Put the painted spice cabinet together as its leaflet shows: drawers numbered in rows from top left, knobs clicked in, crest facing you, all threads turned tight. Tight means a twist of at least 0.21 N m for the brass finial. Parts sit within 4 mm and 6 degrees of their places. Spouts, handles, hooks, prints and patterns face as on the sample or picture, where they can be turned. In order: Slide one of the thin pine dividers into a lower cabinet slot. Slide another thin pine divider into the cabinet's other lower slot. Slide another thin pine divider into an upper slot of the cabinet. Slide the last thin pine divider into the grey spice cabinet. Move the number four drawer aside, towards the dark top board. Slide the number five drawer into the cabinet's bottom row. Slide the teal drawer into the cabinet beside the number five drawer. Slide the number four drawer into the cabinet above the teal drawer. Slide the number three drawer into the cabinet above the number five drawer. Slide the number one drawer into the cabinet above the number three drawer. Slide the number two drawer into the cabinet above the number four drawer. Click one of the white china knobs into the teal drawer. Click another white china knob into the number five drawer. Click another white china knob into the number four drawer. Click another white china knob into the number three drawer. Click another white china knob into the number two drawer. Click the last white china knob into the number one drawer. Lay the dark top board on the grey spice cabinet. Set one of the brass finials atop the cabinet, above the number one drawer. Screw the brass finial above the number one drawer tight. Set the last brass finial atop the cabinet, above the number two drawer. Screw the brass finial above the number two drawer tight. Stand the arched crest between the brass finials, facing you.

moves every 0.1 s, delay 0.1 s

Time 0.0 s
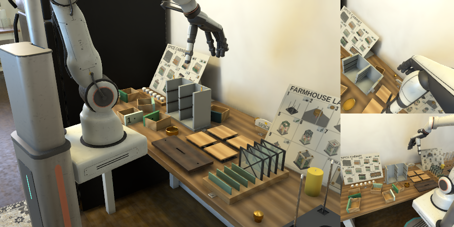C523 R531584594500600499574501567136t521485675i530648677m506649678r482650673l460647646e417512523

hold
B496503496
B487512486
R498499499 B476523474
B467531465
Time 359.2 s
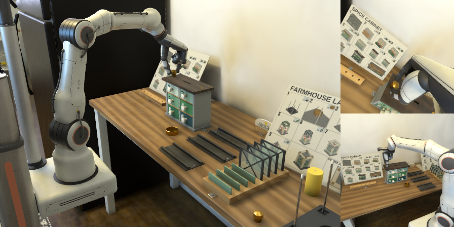C523 R503617658500600500585500553015t521541676i522592678m509563599r486558588l469557579e417552552

Rt485504500i514496500
Rt483509500i516492500
Rt489509500i511491499
Rt498510500i502490499
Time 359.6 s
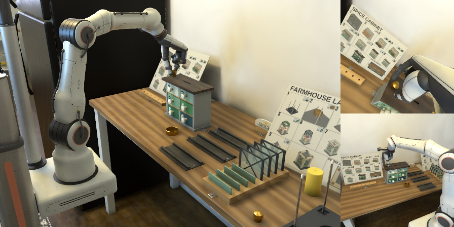C523 R503617658500600500585500553008t503546676i539587679m509563599r486558588l469557579e417552552

Rt507513499i495488497
Rt511514498i493486496
Rt513509499i495491497
Ri495491497
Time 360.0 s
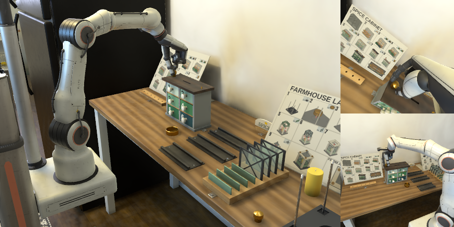C523 R503617658500600500585500553000t504552676i538580678m509563599r486558588l469557579e417552552

R500500499t514508498i494492496
Rt514509497i493492496
Rt515510497i492491496
Rt514512496i492490496
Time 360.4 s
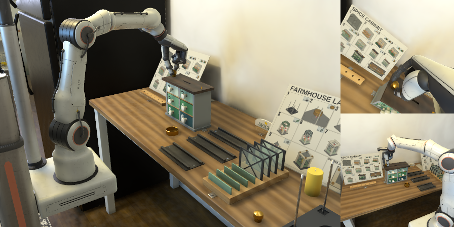C523 R503617658500600500585500553005t509547677i534584678m509563599r486558588l469557579e417552552

Rt514513496i493488496
R499499498t513515495i495487495
Ri497486495
Rt503499500i497501500
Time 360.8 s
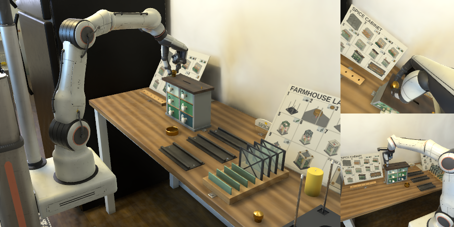C523 R503617658500600500585500553010t520544677i524589678m509563599r486558588l469557579e417552552

Rt501496499i499504500
Rt499495500i500504500
Rt494497500i505502500
Rt487502500i512498500
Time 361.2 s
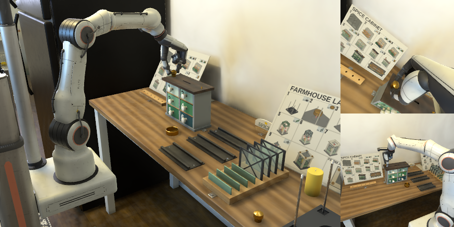C523 R503617658500600500585500553015t521541676i522592678m509563599r486558588l469557579e417552552

Rt483507500i516494500
Rt485510500i514491500
Rt494510499i506491499
Rt504512499i497488498
